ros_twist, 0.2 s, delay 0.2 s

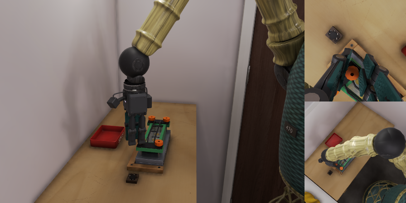R 643 -76 986, 0 1 -100, 27 -96 -1, 25. Camera 631 663 1364, -5 -94 -34, -100 5 1

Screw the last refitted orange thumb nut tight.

twist: {linear: {x: -0.005, y: -0.015, z: -0.001}, angular: {x: 0.02, y: -0.01, z: -0.87}}
gripper: {position: 0.022}
